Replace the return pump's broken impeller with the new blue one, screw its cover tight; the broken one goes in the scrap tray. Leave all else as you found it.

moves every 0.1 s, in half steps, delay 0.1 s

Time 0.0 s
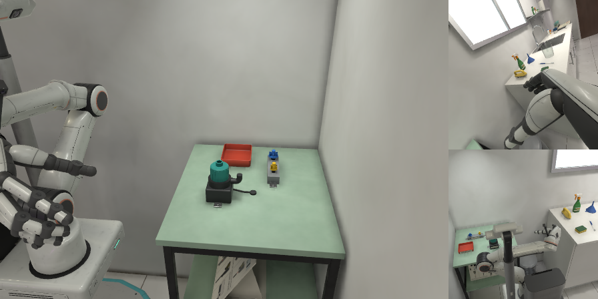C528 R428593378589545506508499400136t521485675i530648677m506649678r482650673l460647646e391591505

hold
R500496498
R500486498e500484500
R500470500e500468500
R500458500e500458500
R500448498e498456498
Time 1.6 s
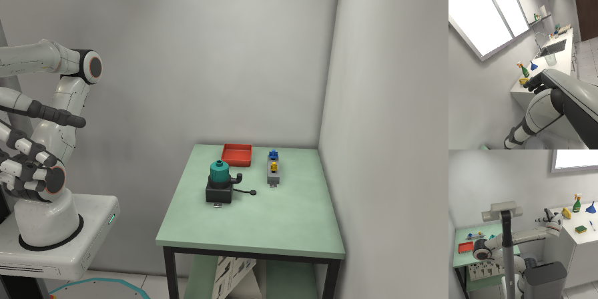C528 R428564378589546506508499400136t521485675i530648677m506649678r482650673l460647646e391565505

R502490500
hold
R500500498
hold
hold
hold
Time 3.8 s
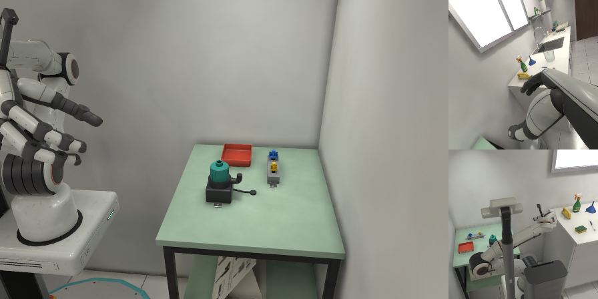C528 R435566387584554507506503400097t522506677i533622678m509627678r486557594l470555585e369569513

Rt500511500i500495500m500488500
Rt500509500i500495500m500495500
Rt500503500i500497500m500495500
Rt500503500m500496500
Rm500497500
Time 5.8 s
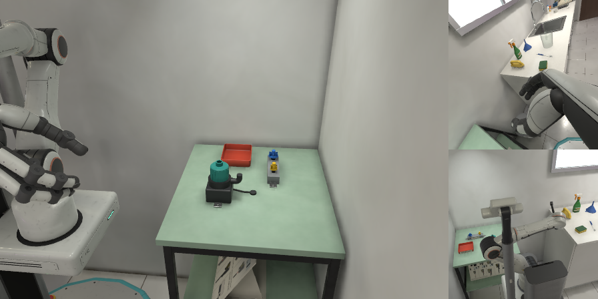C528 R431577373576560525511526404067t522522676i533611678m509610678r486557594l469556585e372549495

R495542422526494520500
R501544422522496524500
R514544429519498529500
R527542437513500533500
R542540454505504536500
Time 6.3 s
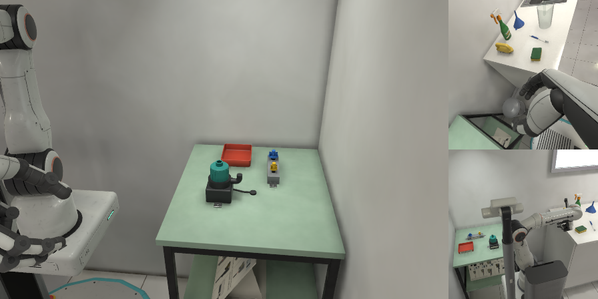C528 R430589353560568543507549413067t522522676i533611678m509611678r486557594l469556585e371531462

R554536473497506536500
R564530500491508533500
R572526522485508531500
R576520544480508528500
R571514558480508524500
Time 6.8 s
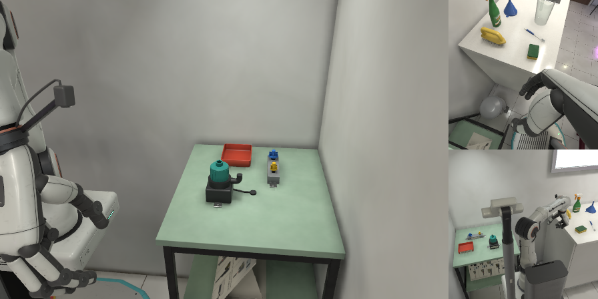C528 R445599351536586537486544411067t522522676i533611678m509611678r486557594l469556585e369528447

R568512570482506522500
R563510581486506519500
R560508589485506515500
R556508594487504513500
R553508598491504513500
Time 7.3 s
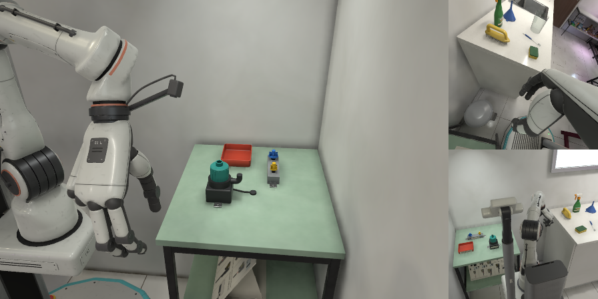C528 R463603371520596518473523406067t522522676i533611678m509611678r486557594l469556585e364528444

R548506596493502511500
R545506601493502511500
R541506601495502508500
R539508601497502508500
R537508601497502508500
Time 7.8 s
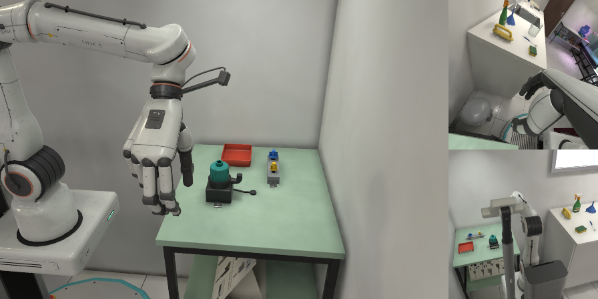C528 R475604397511599507469510406067t522522676i533611678m509611678r486557594l469556585e370527438

R535508601499502506500
R531510602501502506500
R529510600501502506500
R529510602501500506500
R527510600501500506500
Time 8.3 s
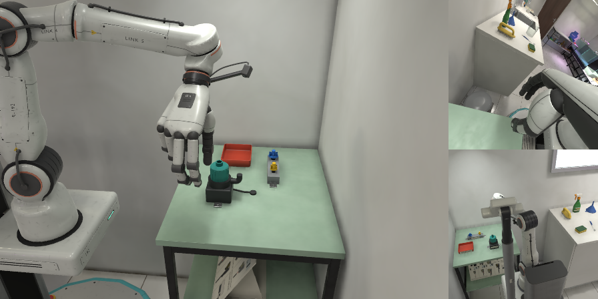C528 R485607428504600501466502406067t522522676i533611678m509611678r486557594l469556585e388528440

R525512600
R525512602502502504500
R523512600502502504500
R523512598502500504500
R520512591
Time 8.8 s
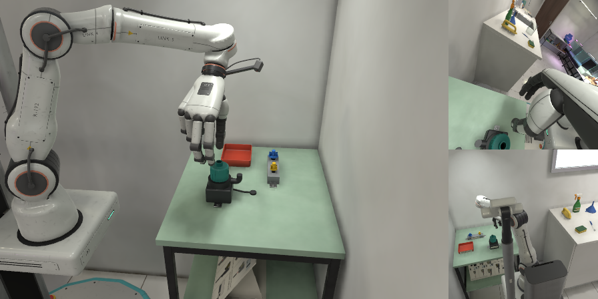C528 R492610453501600499465499406067t522522676i533611678m509611678r486557594l469556585e400532447

R516510575504500502500
R513506553
R507504532504500502500
R501500510
hold
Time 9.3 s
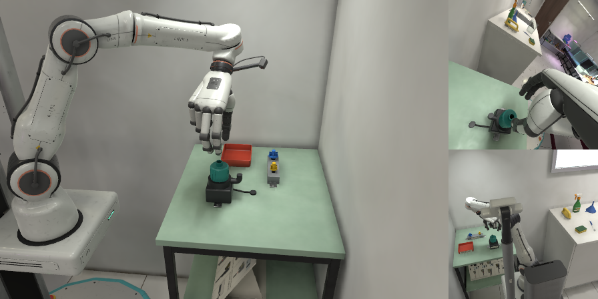C528 R495612469500600499464499407067t522522676i533611678m509611678r486557594l469556585e410537456

hold
hold
hold
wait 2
R496498498
hold
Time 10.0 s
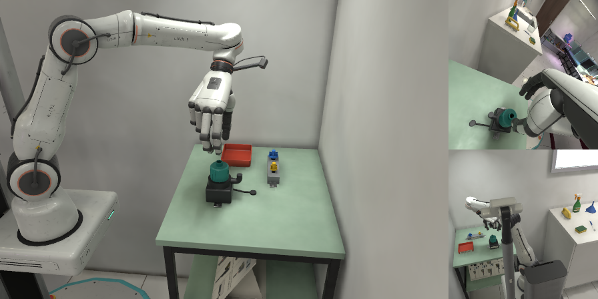C528 R495612469500600500465500406067t522522676i533611678m509611678r486557594l469556585e410537456

hold
hold
R498504498500504500500
R496510498500510500500
R496522500500516500500
R496530504500522500500
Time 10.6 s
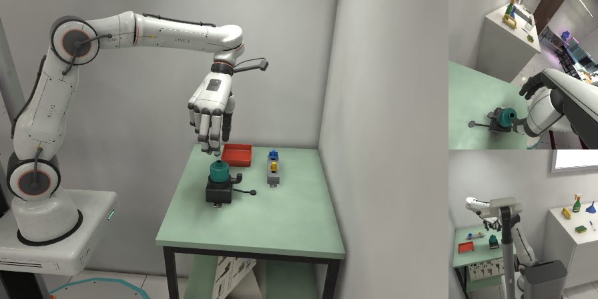C528 R495613469500600500460500408067t522522676i533611678m509611678r486557594l469556585e410537456

R495540506500528500500
R493544507502532500500
R492544505502534500500
R494540503500534500500
R496534500500532500500
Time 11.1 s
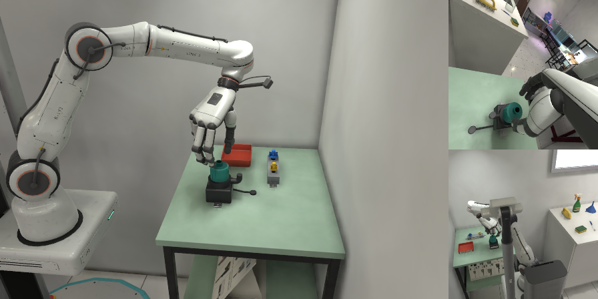C528 R494626471500600499433499426067t522522676i533611678m509611678r486557594l469556585e419542458

R498526498502532500500
R498522498502534500500
R498522498502534500500
R498522498502530500500
R498518498502524500500
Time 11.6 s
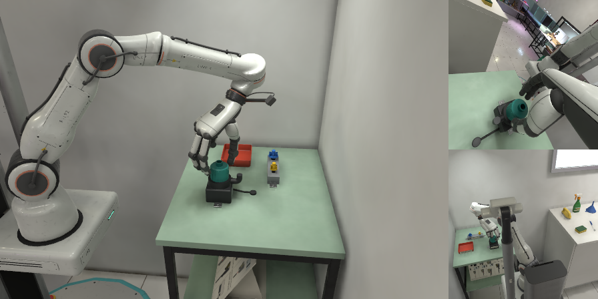C528 R494633471500600499415500448067t522522676i533611678m509611678r486557594l469556585e424545457

R498512498502518500500
R498506498502512500500
R498500498
hold
R498498498500500500500
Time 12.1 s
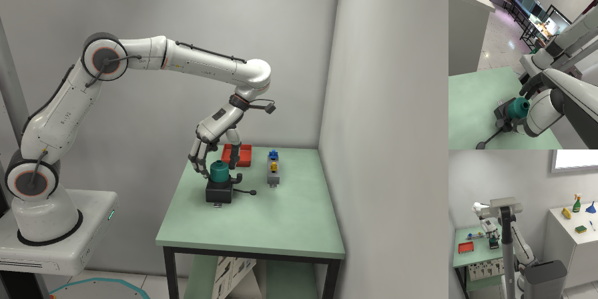C528 R494636471500600500409500459067t522522676i533611678m509611678r486557594l469556585e426547456

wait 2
R498498498500498500500t500503500i500498500m500497500
Rt500508500i500492500m500492500
R498498498500496500500t500512500i500488500m500488500
Rt500511500i500488500m500488500
R496498498500498500500t500499500i500501500m501500500
R494498499500498500500t500508498i500501499m500500498r500500498l501500498
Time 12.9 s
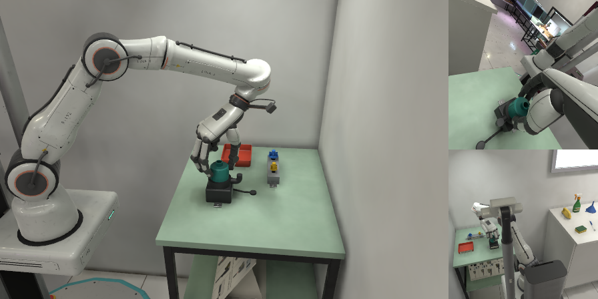C528 R494636471500600500410500457050t522528677i533600678m509599678r486557594l469556585e427547457

R496500498500496500500t501521495i499495498m500494496r500500496l501501496
R498498498500492500500t502533492i499487497m499487495r500500496
R496498498500468500500i499489498r500500496l501501496
R494498497500440498500t501533492i499487498m500487497r500500496l501501497
R496498496500414498500r500501496l501501497
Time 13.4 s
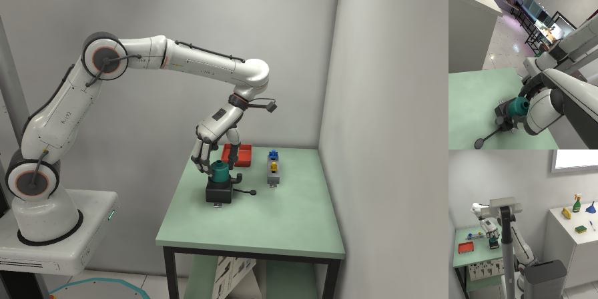C528 R494636472499600500415500447047t525530676i533599677m508598676r486557589l470557581e425546458

R498498496500396500500t496532492r500501496l500501497
R498498496498390500500r500501496l500501497
R496498498498388498500r500501496l500501497
R494498499500388498500
R494498499500388498500i498488497r499501497l500501497
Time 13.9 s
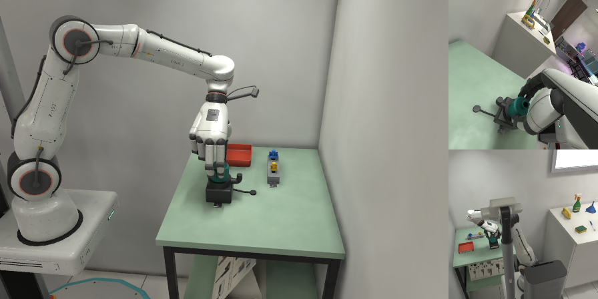C528 R494636471499600500491500400047t524530677i534598678m509598677r486558583l469559576e407536456

R494498499500394498500
R494498499502396498500t498532492r499502498
R492498499502396498500
R492498499502400498500
R492498499502414498500
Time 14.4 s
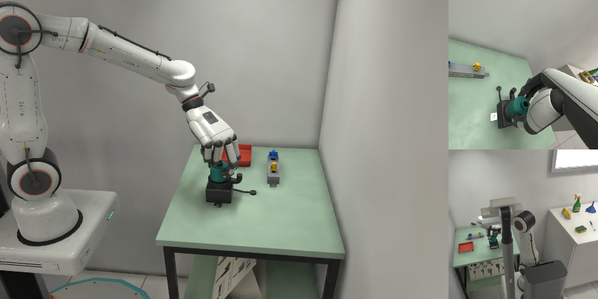C528 R494635471499600499585501447046t524532676i534600678m509600677r485560580l469560573e378527440

R494500499502432498500t497529492i498485496m500484495r500501499
R494500499502444498500
R494498497502454500500
R496498496502458500500
R496498496502464500500
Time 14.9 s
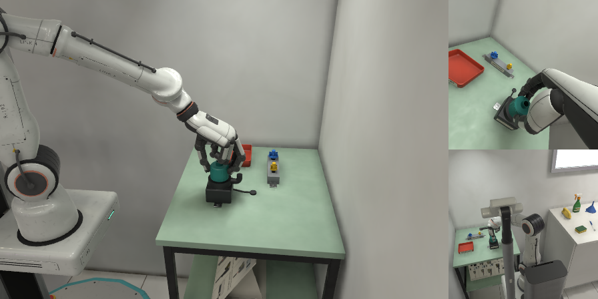C528 R494635472500600499600500498046t521533676i534600678m509601677r486561579l469560572e371527436

R496498496502466500500
R496498496500466500500t501528492
R496498496500468502500
R496498496502468502500
R496498496502466502500
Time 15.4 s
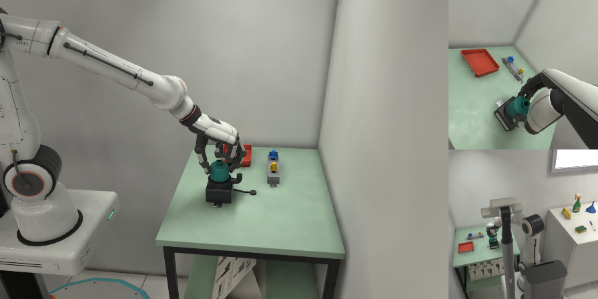C528 R494635472500600499595500531046t521533676i534600678m509601678r486561579l469560572e372527437

R496498496500462500500
R496498496500458502500
R496498496500454502500t502528492m499482494
R498498496502446502500
R498498496502440502500
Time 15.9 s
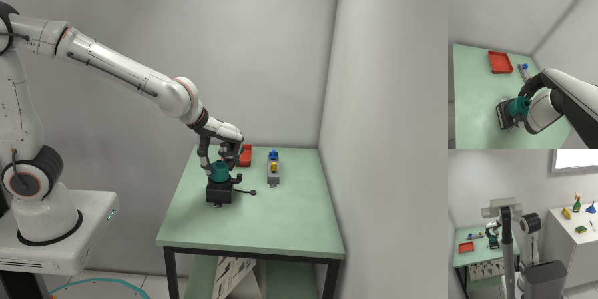C528 R494635471500600499577500564046t521533676i534600678m509601678r486561579l469560572e377527438

R498498498500430502500
R498496498500422502500
R498496498500412502500
R498496498500404502500t503529493
R498496498498400502500
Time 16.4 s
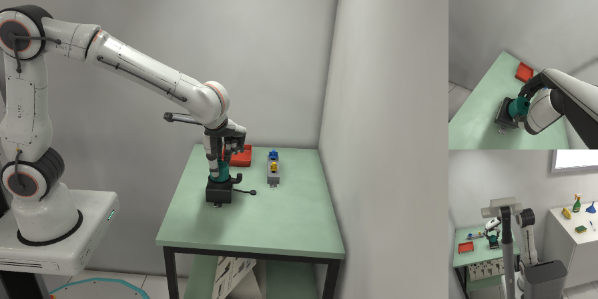C528 R494635471501600500518500598047t521532676i534600677m508600677r486561579l469560572e396530438

R498496498498402504500
R498496498498426504500
R498496498498462504500
hold
hold
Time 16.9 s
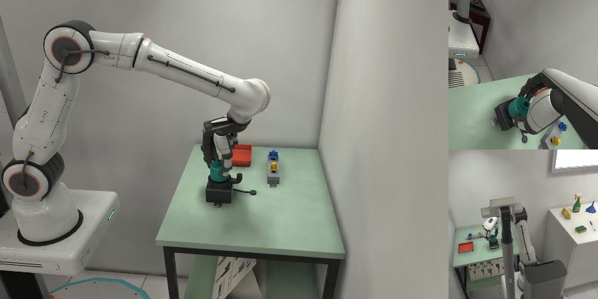C528 R494635471501600500448500586047t521531677i534599677m508599677r486561579l469560572e416538440

Rt502524494i498489498m500487496
R496496498500504500500t501509498i499496499m500495498
Rt500499500i500501500m500501500
R496496498500504500500
R498496498500504500500t501499500i500502500m500502500
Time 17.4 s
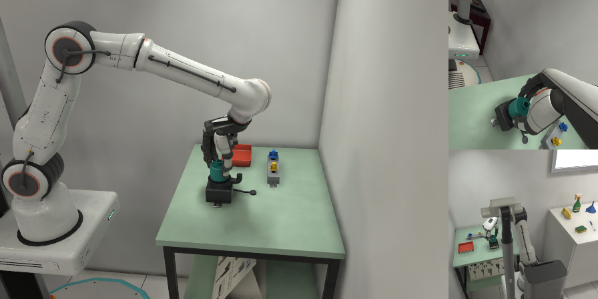C528 R494635471500600500449500586049t521530676i533599677m508600677r486561579l469560572e417538440

R498498498500510500500t501499500i500503500m500502500
R498498498500532500500t501496500i500505500m500505500r500499501l500499501
R498498498500560500500m500505500r500498506l501497504
R498496498500586498500t500498500i500503501r500498505l502496506
R498498498500602498500r500498509l501498507
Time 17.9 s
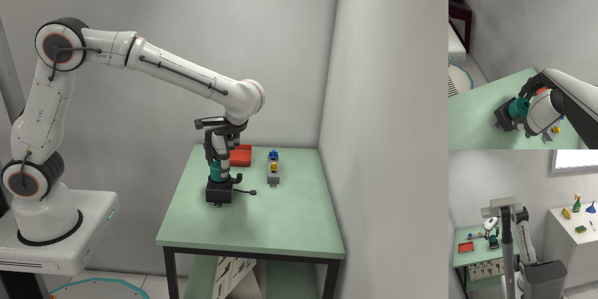C528 R494635471499600500472500596059t521525677i534605677m508606677r486559581l469558574e411535439

R498496498502600498500m501500501
R498496498502592496500i500501500r500499506l500500503
R498496498502582496500t500501500l501500502
R496498500502574496500r500500503l501500502
R498498498500562496500l500500503
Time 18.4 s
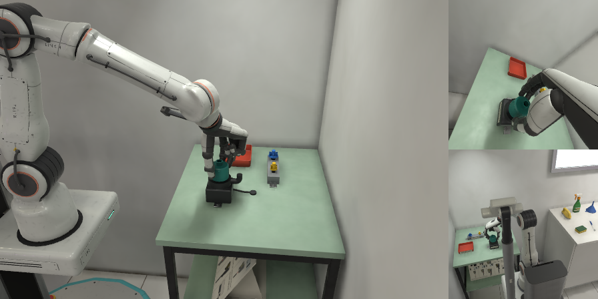C528 R494635471498600500555501583060t521525677i534607678m509607678r486557592l469556582e386528438

R498496500498554496500l500500502
R498496500500548498500r500500501
R498498500500542498500
R500498500500538498500
R500498500500536498500
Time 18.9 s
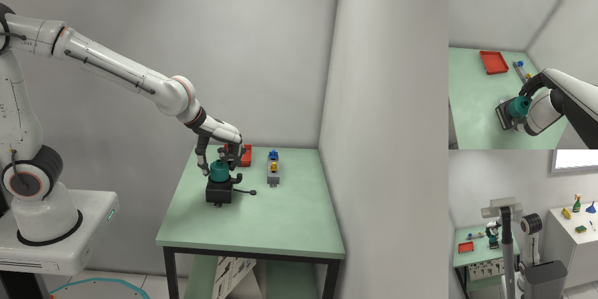C528 R494635471499600500589501546060t521526677i534607678m509607678r486557594l469556584e374527437

R498498500498534498500
R498498500498532498500
R498498500500532500500
R500500500500532500500
R500500500498534500500
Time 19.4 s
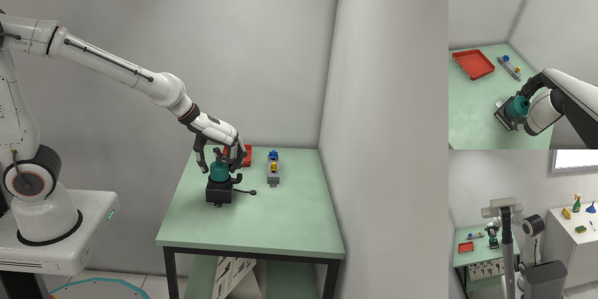C528 R494635471499600501599501515060t521526677i534607678m509607678r486557594l469556584e371527436

R500498500498540500500
R500498500500546500500
R498500500500554500500
R500500500498568502500
R502498500498582502500
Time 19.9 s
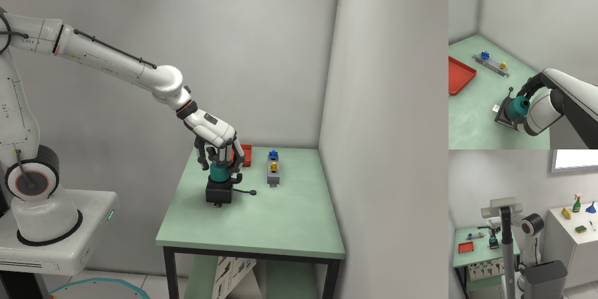C528 R494635471500600501596500473060t521526677i534607678m509607678r486557594l469556584e373527437

R500500500498592502500
R498502498498596502500
R500502500498600502500
R500502500498604504500
R498502500500610504500
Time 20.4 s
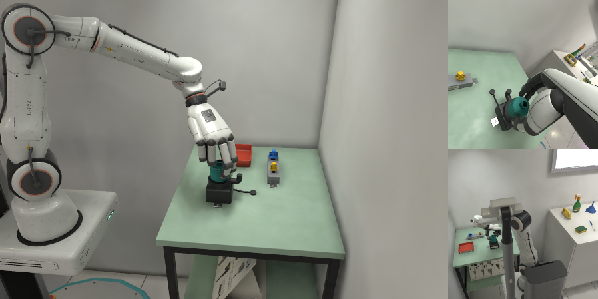C528 R494634471502600501543500410060t521526677i534607678m509607678r486557594l469556584e392530449

R498502500500608504500
R498502500501606506500
R498502498502608504500
R498502498504606504500
R498500500504600504500
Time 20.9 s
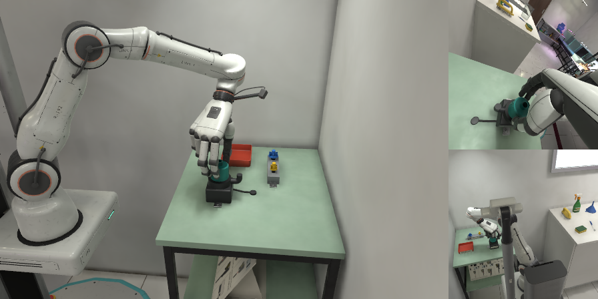C528 R494634471502600499444500417060t521526677i534607678m509607678r486557594l469556584e417541459

R498500500502578504500
R496500500502538502500
hold
R498498500504500500500
hold
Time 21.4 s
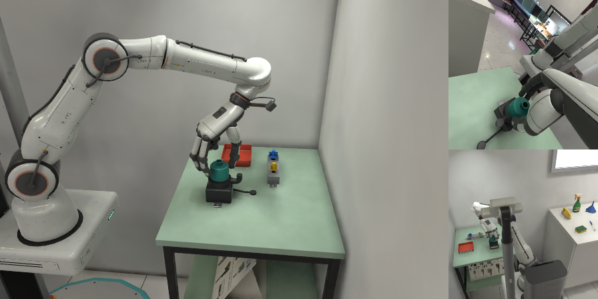C528 R494635472500600499409500459060t521526677i534607678m509607678r486557594l469556584e427547457

hold
R496498498500498500500t500505500i500494500m500494500
Rt500511500i500489500m500489500
R498498498500498500500t500504499i500498499m500498499
R498498498500492500500t501513498i499496499m500496498r500500497l501500498
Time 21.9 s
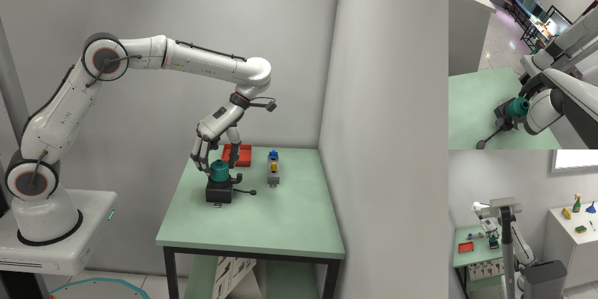C528 R494635472500600500409500458051t522529677i534602678m509601678r486557594l469556584e426547457

R498498498500468500500t502525494i499491497m499491496r500500496l501501496
R496498498500440500500t502531492i499486497m499486495r500500496
R496498498500414498500i499487497r500500496l501501496
R496496498500398498500t501532492i498485497m500485496r500500496l501501497
R496496498498392498500r500500496l501501497
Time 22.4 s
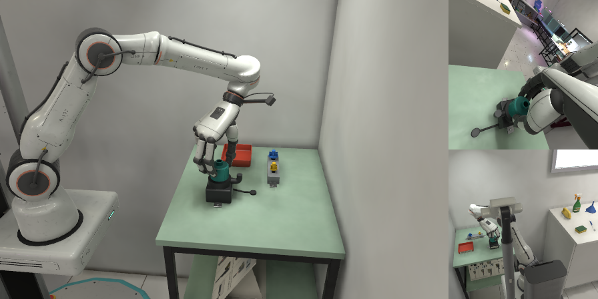C528 R495635472500600501434501425047t522532676i534600677m508600677r486557589l470557580e420543459

R498496498498392498500r500501496l500501497
R498498498498392498500t501532491r500501496l500501497
R498498498500390498500
R498498496500394498500r499501496l500501497
R496498498500398498500
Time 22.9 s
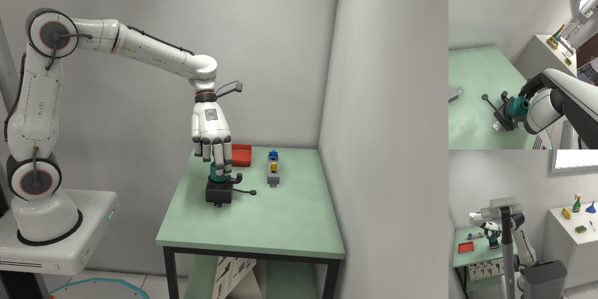C528 R495634472499600500531501405047t522532676i533600678m509600677r486558583l470558575e397531451

R496498498500400498500
R496498498502402496500r500502499l500500499
R496498498502412496500
R498498498502430498500
R498498498502442498500t500531492r499502499
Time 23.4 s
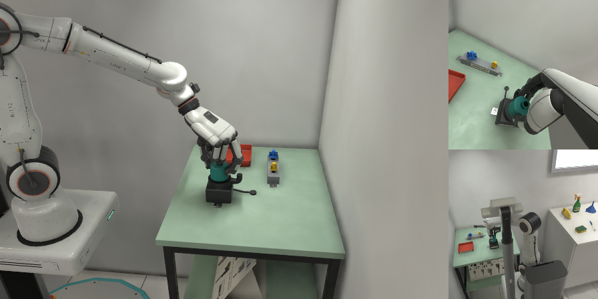C528 R494634472499600499594501467047t522532676i533600678m509600678r486560580l469559572e376527438

R498498498502452498500
R498498496502460498500
R498498496502462500500
R498498496502466500500
R500498498502468500500
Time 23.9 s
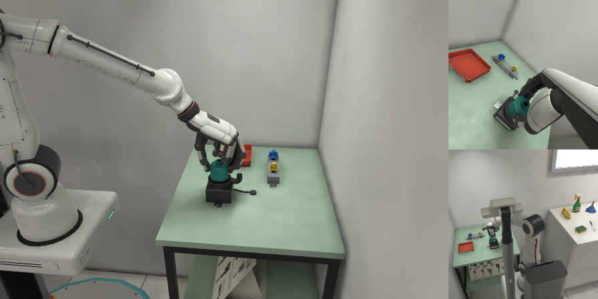C528 R494634471500600499599501513047t522533676i533601678m509601678r485561579l469559572e371527436

R500498498502468500500
R500498496502468500500
R500498496502466500500
R500498498502462500500
R500498498500458500500
